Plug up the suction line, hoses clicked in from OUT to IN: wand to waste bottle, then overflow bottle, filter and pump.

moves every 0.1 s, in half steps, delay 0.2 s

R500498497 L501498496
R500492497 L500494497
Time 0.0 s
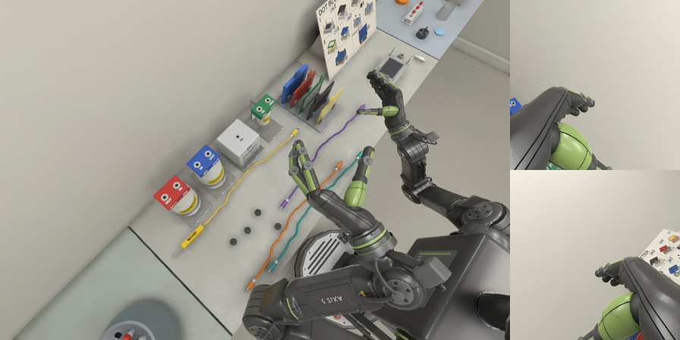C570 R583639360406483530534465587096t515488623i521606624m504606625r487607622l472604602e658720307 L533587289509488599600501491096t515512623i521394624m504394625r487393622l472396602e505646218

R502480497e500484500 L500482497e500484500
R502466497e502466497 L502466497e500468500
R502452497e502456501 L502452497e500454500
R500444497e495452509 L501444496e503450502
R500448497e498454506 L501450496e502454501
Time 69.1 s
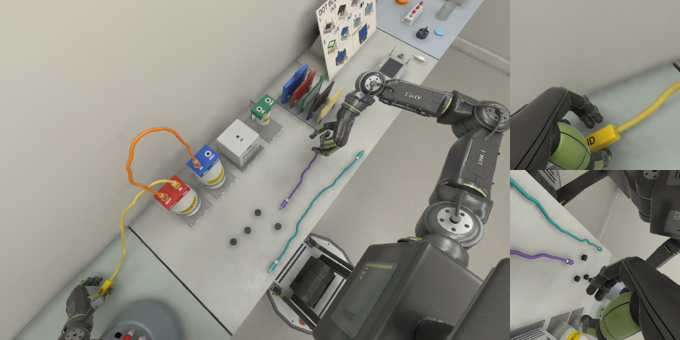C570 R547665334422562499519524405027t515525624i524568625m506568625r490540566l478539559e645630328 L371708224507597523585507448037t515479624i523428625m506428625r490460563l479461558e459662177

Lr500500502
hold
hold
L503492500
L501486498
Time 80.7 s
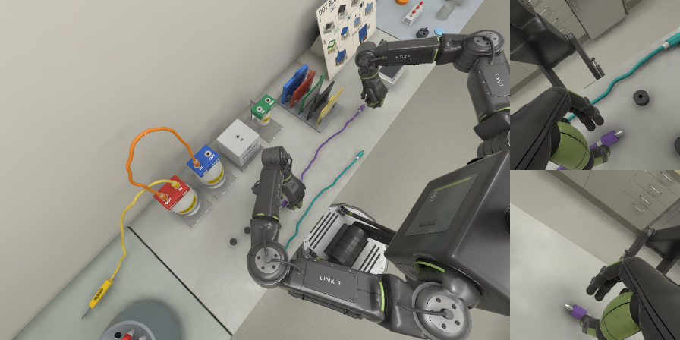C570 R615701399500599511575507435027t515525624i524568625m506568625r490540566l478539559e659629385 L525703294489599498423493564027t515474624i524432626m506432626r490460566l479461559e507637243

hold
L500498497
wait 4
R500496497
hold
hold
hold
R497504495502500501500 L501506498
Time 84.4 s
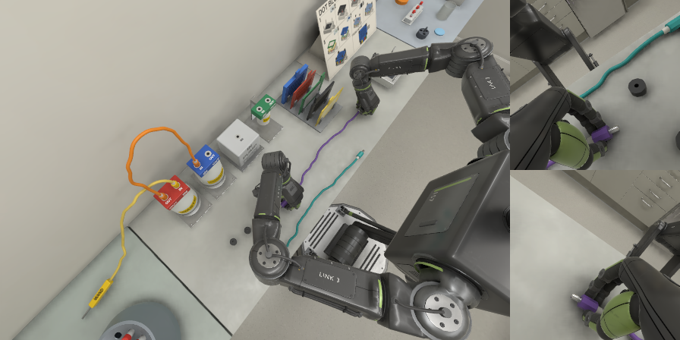C570 R613712398497599514576512436013t515533624i524561625m507561625r490540561l479539555e658633385 L525712294489599498423493564013t514468624i524440626m506439625r490460561l479460554e508642244

R496444486498500516500t502518494l500500498 L494440482516500500500r500499497l500499498
R491434475495502526500t502519493m499490495r500501497l500501498 L488426473527500498500
R486432466491504534500 L482420465535498497500t504479493m500509496l500499499
R480432464490504538500t502522492i498489496m500489495l500501499 L477418464540496498500t504476491i498514495m500511495r499499499l500499499
R473434466491506541500t502525490i498487495m499488494r500501499l500501499 L475420467542494498500t504481493i498512496m500509496
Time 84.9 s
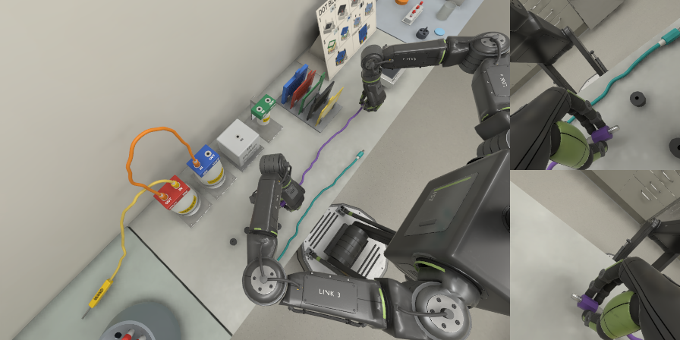C570 R610698393479597511571523434013t515533624i524561625m506561625r490541557l479541552e669628384 L523696290490598516423482561013t514468624i524440626m506439625r490459557l479460552e504634228

R466436468491508541500t503526489m499487494 L473422473542492498500r500499499l500499499
R461438469489508540500r499501499 L468424480542492498500m499509496r500499499
R455440473488510541500t502522491i498488496m500489495r499501499 L466428486542490495500r500498499
R449440475488512541500t502525490i498487495m500489495 L463430492542488495500
R443442475489514540500t502523491i498488496m500490496r500501499 L461434497541486497500
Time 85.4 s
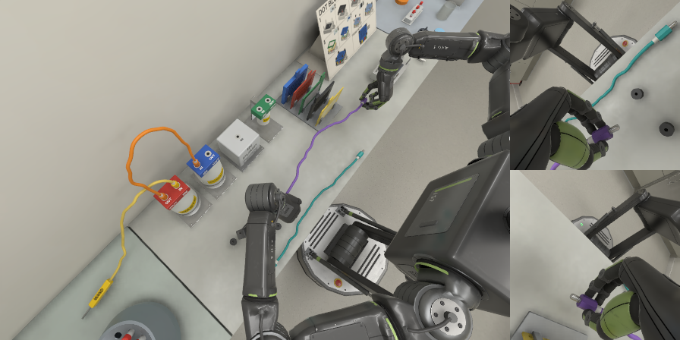C570 R600680385444583505554541426011t516534623i524561625m505559624r490542556l478542551e681626380 L515674285489584553418462543013t515468624i524440626m506439625r490457556l478458551e507629200

R437444476487514539500t501518494i498490497m500492497 L459436503539486495500
R430448476487516539500t502520493i498489496m500491496 L457440512539484493500
R422452477486518537500r500501500e490498503 L458444521539482493500
R413456475487518536500t502523492i498487496m500489496e478498508 L458450528538482494500
R407460473487518536500t502525490i497486495m500488495e469502511 L460454535536482493500
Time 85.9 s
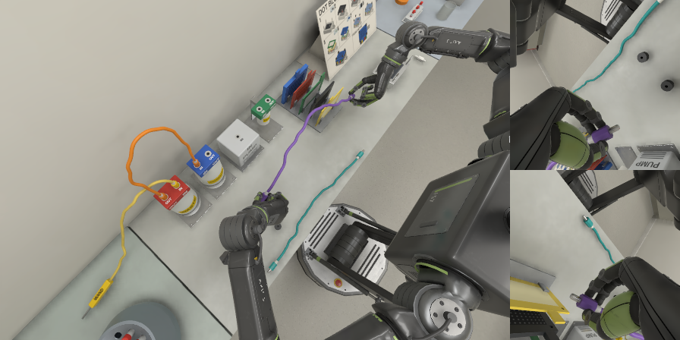C570 R580664379420559507526546415012t516534624i524561625m506560625r490543556l478542551e682626380 L503656289483560578411456515013t515468624i524440626m506439625r490457556l478458551e512628188

R403468475486520534500t503527489i497485495e460502512 L459462542535480492500
R399474476485520532500m500487494e452510516 L457468548535478492500t503480493i498513495
R395482481484520530500e440514514 L455478551534478489500
R394492483484522530500e433520514 L452486551533478488500t503477492i497514495m499511495e492512519
R392500486483522528500 L449494552530478488500t504474490i497515494m499512494
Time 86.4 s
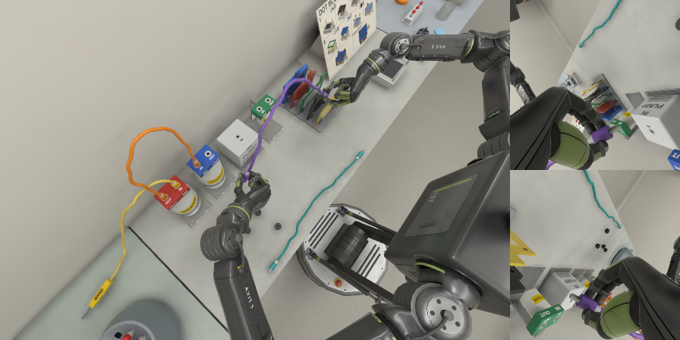C570 R552655373408534517496537407011t516534624i524561626m507559625r490543556l478542551e670627384 L490646301471534589408464484013t515468624i524440626m506439625r490457556l478458551e511631189

R393506490483522528500 L448502553528478487500t504473489i497516494
R398516494483520525500 L448514550526478487500
R406520497485520522500 L449516546524480489500
R415524502485518519500 L451520540521482489500
R423528503486516517500 L454524535519482489500
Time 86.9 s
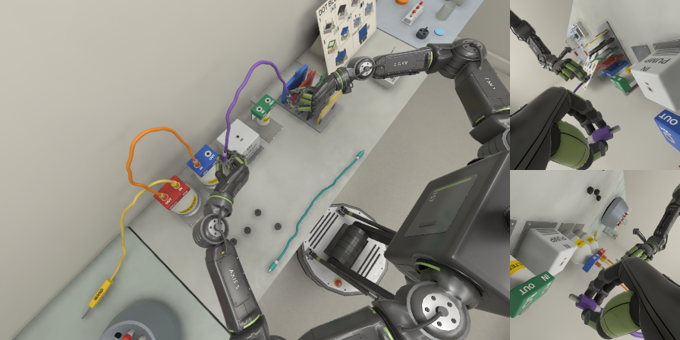C570 R523657372407516532471517406011t516534624i524561626m507559625r490543556l478542551e649636384 L474647315456516588411483459012t515467624i525440626m506440624r490457556l478458551e508638198

R431528504489514514500 L456526534516484490500t503477491i496515494m500509496
R438526505490512513500 L461524530513486490500t503481493i496514495m500507497
R455520503491510511500 L471516523511490493500t503482494i497513495
R473512502495508506500 L482508514507492498500
R490502500498504503500t502525490i497486495m499488495 L493500505504496498500
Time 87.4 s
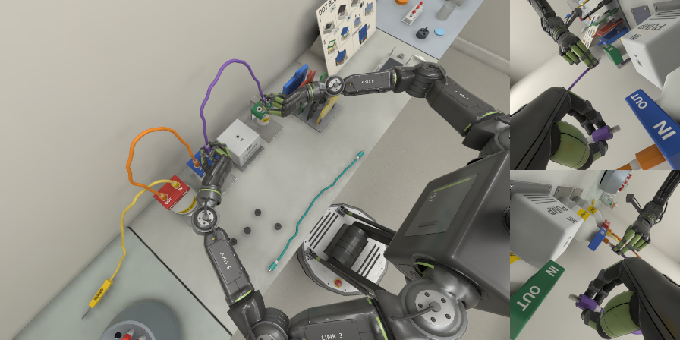C570 R505664374410509542458502409011t516534624i524561626m507559625r490543556l478542551e634653378 L462654324446509583416499446012t515467624i524440626m506440624r490457556l478458551e508648208

Rt501520493i498489496m499491496
hold
hold
L503498500
hold
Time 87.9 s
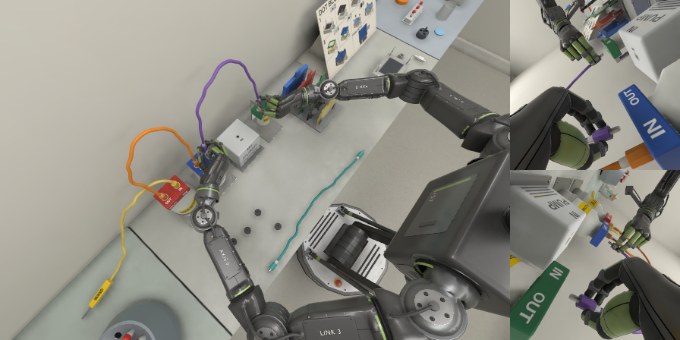C570 R504664374410508544456500410012t516534624i524561626m506559625r490543556l478542551e632654377 L461654324444508583417501444012t515468624i525441626m506440624r490457556l478458551e508649209

R504498501 L504496501
L506496502
hold
hold
hold
R502500501491500505500 L503500500505500491500
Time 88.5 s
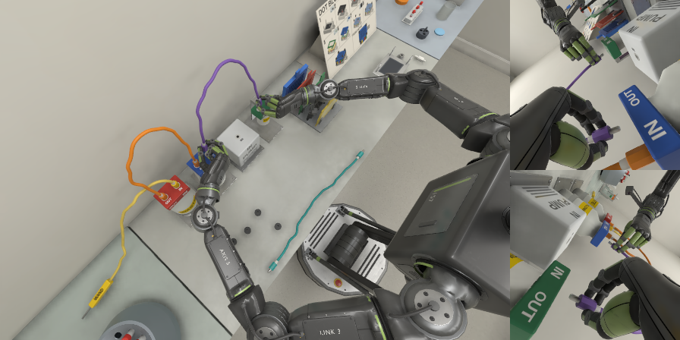C570 R504665375410508543456500410012t516534624i524561626m506559625r490543556l478542551e632655377 L461654325444508583417500444012t515468624i525441626m506440624r490457556l478458551e508649209

R500502503481500508500 L503504500509500482500
R502506504482500506500t501522492i497488496m499490496 L501512498509500482500
R502502501489500504500t501520492i498489496 L501516498507500488500
R503502500495500503500t501520493 L503516500
R503502500 L504514501
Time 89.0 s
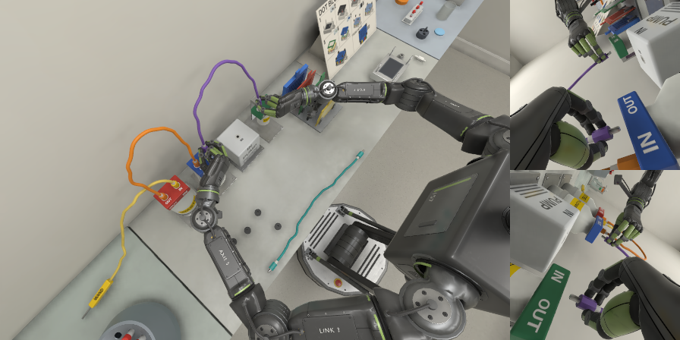C570 R503666375410510542457488411011t516534624i524561626m506559625r490543556l478542551e632663373 L461657325446510583418514445012t514468624i525441626m506440624r490457556l478458551e509653210

R503506500 L504512501
R503510500 L503512500
R503514500 L503514500t505481493i497513495
R503514500 L503514500
R501512498 L503518500t505478492i497514494m500508496
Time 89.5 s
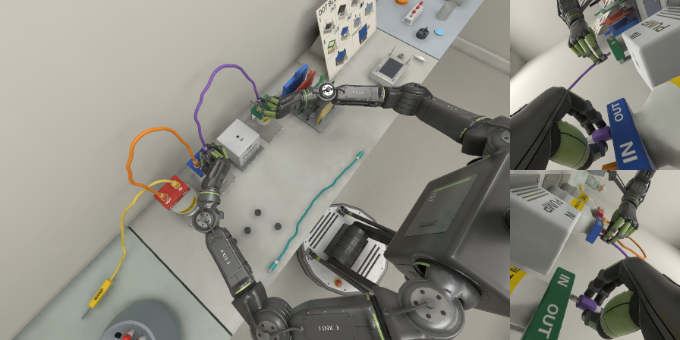C570 R504669375410509542457487411012t515533624i525561625m506559625r490543556l478542551e632666371 L461661325446509583418514445012t514467624i524441626m506440624r490457556l478458551e510655211

R501514498 L503520500t506476491i496516494m500510496
R501518498t502522492i497488496 L503516500t507473489i496517493m500511495
R501518498t503525491i497487496m500488495 L503514500498500499500
R502516501t504527489i497486495m500487494
Rt505528488i497485494m500486493 Lt509473489
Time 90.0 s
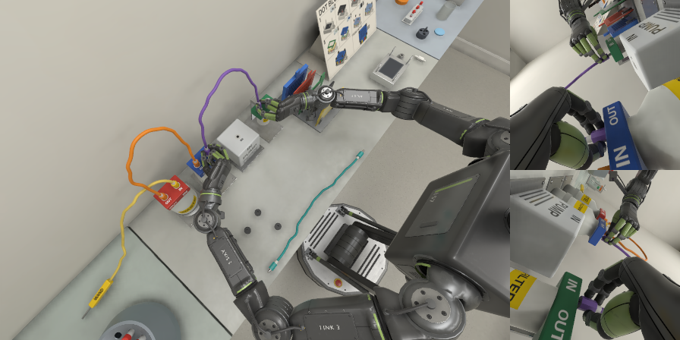C570 R504671375410508542457487411011t513534624i524560625m505560625r490543556l478542551e631669369 L461662325446508583418515445012t512467624i523441626m505440624r490457556l478458551e510657211

Rt505528488m500485493
hold
R503514502
R506518502498500503500
R509520505495500506500
R505518509493500502500 L502514501
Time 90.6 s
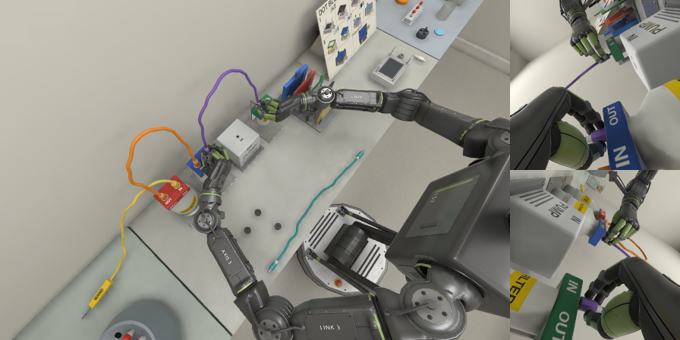C570 R504671375409507542457486411011t513534624i523560625m506560626r490543556l478542551e632671368 L461662325446508583418515445012t513467624i523441626m505440624r490457556l478458551e510657211

R501514511491500495500
R498512509493502489500
R497512508497502488500
R497514508500500490500
hold
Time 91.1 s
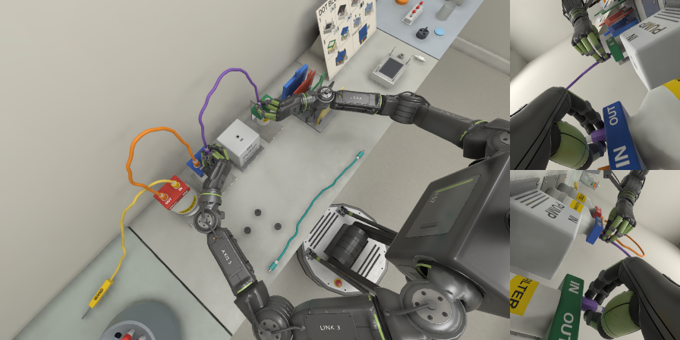C570 R504672375410511542457482412011t513534624i523560625m506560626r490543556l478542551e631670368 L461662325445508583418515445012t513467624i523441626m505440624r490457556l478458551e510657211

hold
R500506503506502499500 L500504500t508479493i498513495m500509496
R501496498510502500500t504520492i499490496m500490495r500499502l500499501 L500496500t503493498i499504499m500503499
R501490498t502505498i500499499m500500498r500499503l501499503 L499490502498500496500t500501500i500499500m500499500
R503486500497500500500t501494500i500506500m500506500r500498508l501498507 L502486501499498494500t499503500i500497500m500496500
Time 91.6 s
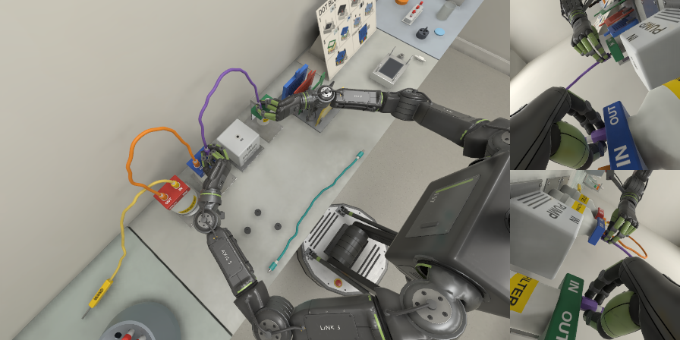C570 R504672375410510542457485411011t514534624i524560625m506560625r490543556l478541551e632669370 L461662325446509583418515445013t514468624i523440626m505440624r490457556l478458551e510656211

R503478500490502500500t500493500i500506500m500507500r500499505l500499505 L503480500500498490500t499505500i500495500m500494500
R501474498483502499500t500493501i500506500m501507501 L503476500501498486500t500505500i500493500r500502504l500502504
R501478498481502498500t500496500i500502500m500503500r500500502l500500502 L503478500501498486500t501503500i500495500m501498501r500501503l500501503
R503482500483502499500t500499500 L503484500501498486500t502501500i500498499m501499501r500502507l501502506
R503488500490502500500m500499500r500500502 L503490500500498490500r500501504l501501503
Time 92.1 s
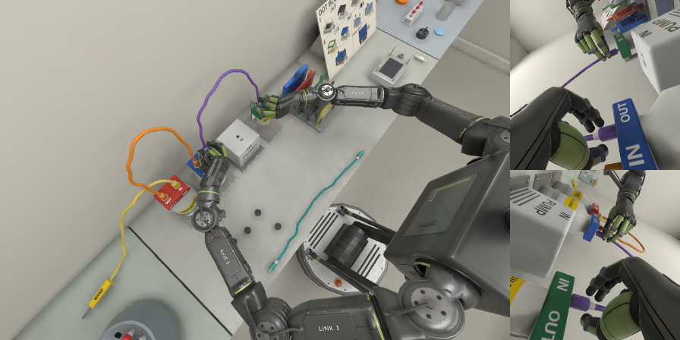C570 R503668375410515542456477413026t515526624i524567625m506568625r490541563l478540557e632665372 L461658325446515583421523444025t513473624i523433626m506434625r490458559l478460553e509653210

R503496500t500501500l501500501 Lr500500504l500500502
Rr500499501 Lr500500502l500500502
Rr500499501 Lr500500502
Rt500504500i500495500m500495500 Lt500496500i501503500m500505500r500501503l501501503
Rt500504500 L503496502
R501496498t500504500i500495500m500495500 Lt500496500i500503500m500505500
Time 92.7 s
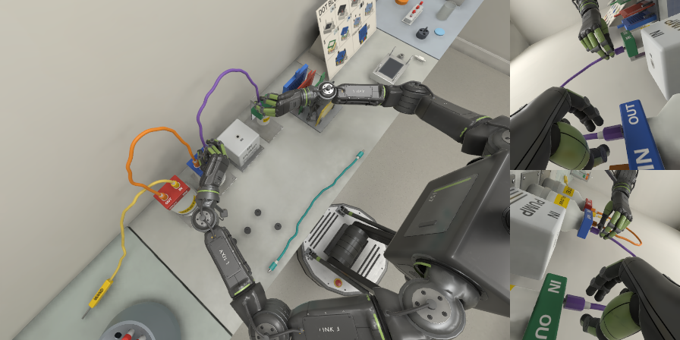C570 R503667375411517542455473415023t515528624i524566625m506566625r490540566l479539559e632664373 L461657325446517582422527443024t515473624i523434625m506434625r490459565l478461558e509653210

Rt500504500i500495500m500495500 Lt500496500i500504500m500505500
Ri500495500m500495500 Lm500505500
Rt500504500i500495500m500495500 L503496500t500497500i500504500m500505500
Rt500504500i500495500m500494500 Lt500496500i500504500m500506499
Rt500499500i500495500m500494500 L503498500t500501500i500504500m500506499
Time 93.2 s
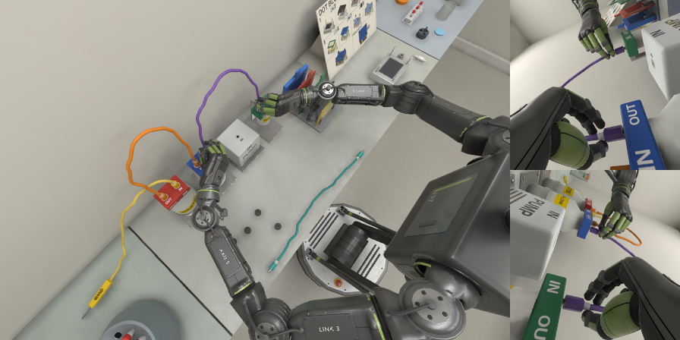C570 R503666375411517542455473415010t515533624i524558625m506559626r490540566l479539559e632664373 L461657325446517582422527443012t515468624i524439625m506442626r490460566l479461560e509653210

Ri500494500m500493499 Li500504500m500507499
Ri500494500m500497499 Li500504500m500502499
R502500501i500494499 L502502501i500504500
Rt500511498i498495498m499493497 L500506500i500504500
Rt502525491i496490495m498486493r500500498l500500498 L501510498t500498500i500502500m499502499
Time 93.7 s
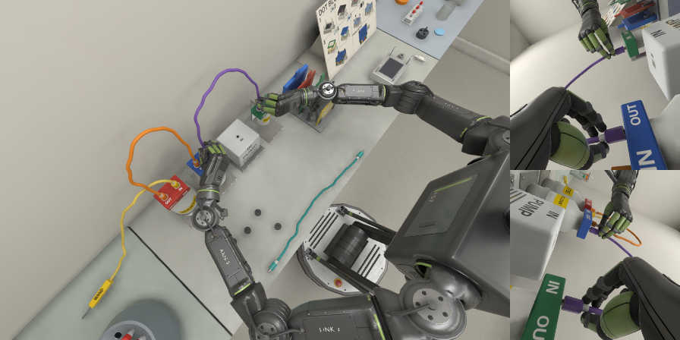C570 R503666375411517542455473415008t515530625i525551626m507555626r490540566l479539559e632664373 L461657325446517582422527443010t515470624i524445625m507444626r490460566l479461560e509653210

Rt504538483i494483491m498480489r500500497 L501514498t502484495i498506497m499509496r500500498l500499499
Rt505540480i494480490m498479488l500500497 L501518498t504470488i496514493m499515492r500500497l500500498
Rr500500497 L502520497t507461481i495520490m498520489l501500497
R501500498r500500497l501501498 L502522497r500500497l501499497
Rt504540480m497478487l501501498 Lm496518490r500500497l501499497
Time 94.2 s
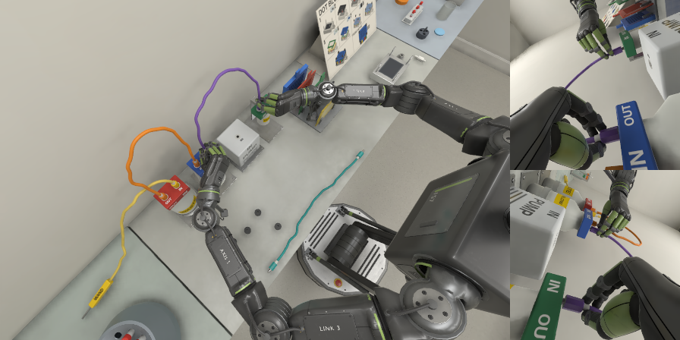C570 R503666375411517542455473415005t516533624i525551626m507554626r490540563l479539556e632664373 L461659325445516582422527443006t512466623i523445625m509446625r490460564l479461558e509654211

Ri493479490r500500497l501501498 Lr500500497
Rl500500498 Lm497519490r500500497l500500498
Rm497477487r500501497l500500498 L501518498i495521491l500500498
Rl500500498 Lr500499497l500500498
Ri493479490
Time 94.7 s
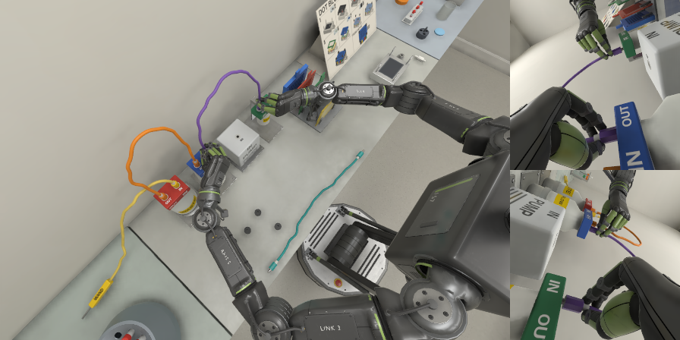C570 R503666375411517542455473415005t516533624i524551626m507554626r490540559l479540553e632664372 L461659325446516582422527443005t512465623i524445626m507446625r490460560l479460554e509655211

Rt504541480r499501499l500501499 Lt508462481m497520489r500499498l500499498
Rr499501499l500501499
Rt504542479m497477487 Lr499499499
Rt504543479r500501499 L500522500
Rm497477486 L502526501
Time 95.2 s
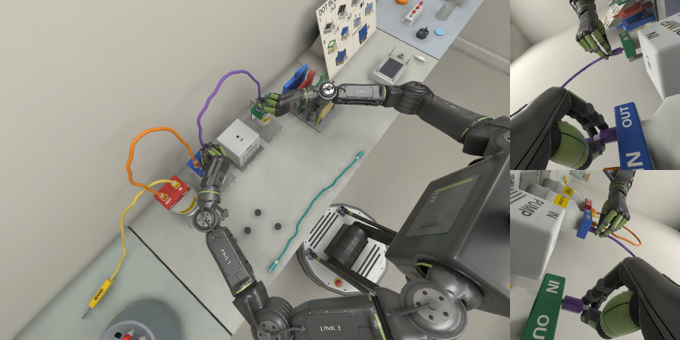C570 R503666375411517542455473415004t516532625i525550626m507553627r490542557l478541551e632664372 L461659325446516582422527443005t511465623i526445626m507446625r490458557l478459551e509655211

Ri492479490r500501499 L503530502r500499499l500499500
L503532502
L502530501
Rm497477486 L502532501
hold
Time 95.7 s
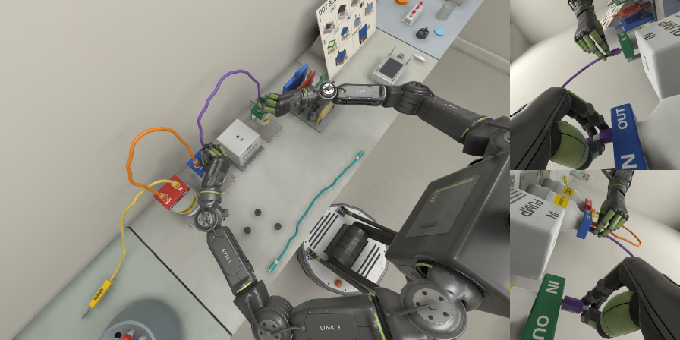C570 R503666375411517542455473415004t516532625i525549625m507553627r490543556l478542551e631664372 L461660326445515582422527443005t511465623i526446626m506446625r490457556l478458551e510656212

hold
R499508502 L502524501
R499514502t504544478 L502518501
R499518502 L502512501
R502524501 L503506500
R502528501 L503500500
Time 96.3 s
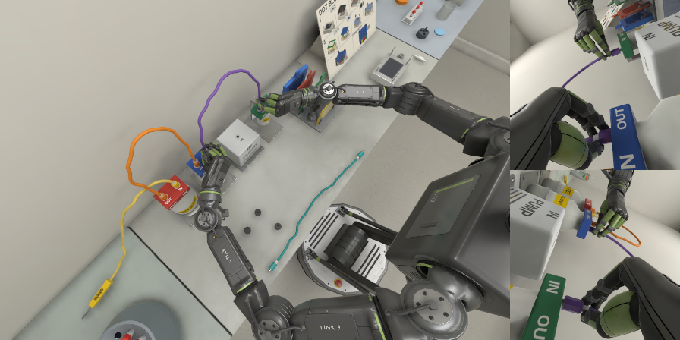C570 R503666375411516542455473415004t516532625i525550625m507553627r490543556l478542551e631665372 L461660326445516582422527443004t510465623i526446626m506446625r490457556l478458551e510655212

R502532501 L503494500
R502534501
hold
hold
hold
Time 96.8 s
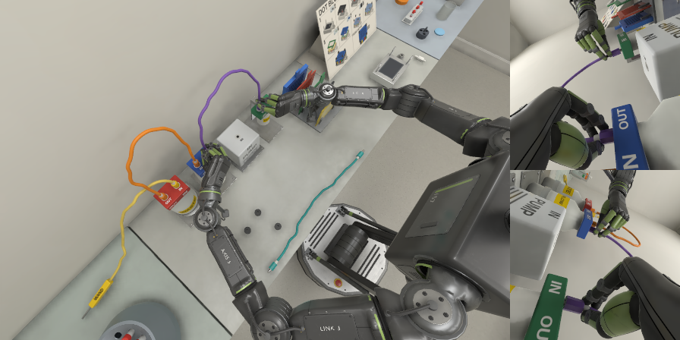C570 R503667375410515542455473415004t516532625i524550626m507553627r490543556l478542551e631666371 L461660325446517582422527443004t510465623i527446626m507446625r490457556l478458551e509655211

R503532500
R502532497
R502534497
R501528498
R501528498
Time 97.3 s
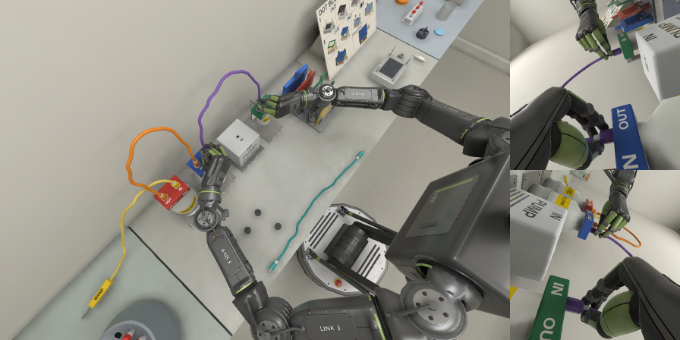C570 R503668374411515542455473415004t516532625i524550626m507553627r490543556l478542551e632667371 L461660325446517582422527443004t510465623i526446626m507446625r490457556l478458551e509655211

hold
hold
R503520500
R503510500
R503502500
R503496500
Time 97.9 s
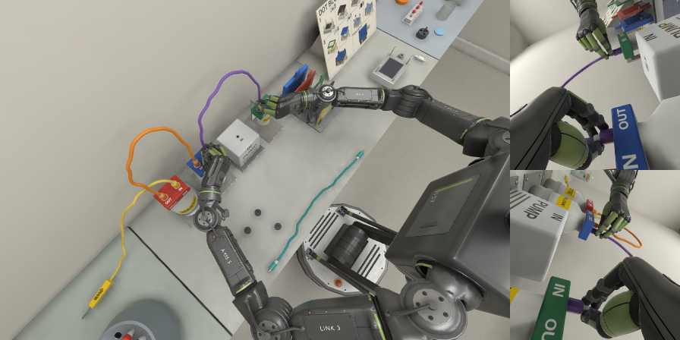C570 R503668374411516542455473415004t516532625i525550626m507553627r490543556l478542551e632666371 L461660326446517582422527443004t510465623i526446626m507446625r490457556l478458551e509655211

R503490500 L501490498
R503488500 L501486498
R503488500
R504488498
hold
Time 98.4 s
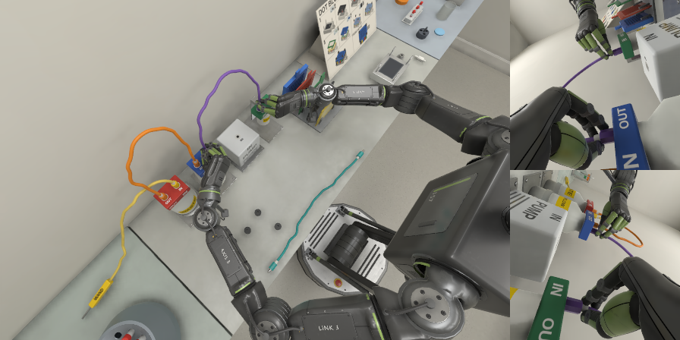C570 R503667374411518542455473415004t516532625i525549625m507553627r490543556l478542551e633664373 L461660326446518582422527443004t510465623i527446626m507446625r490457556l478458551e509654210

L504488498
hold
hold
L506496499
hold
hold
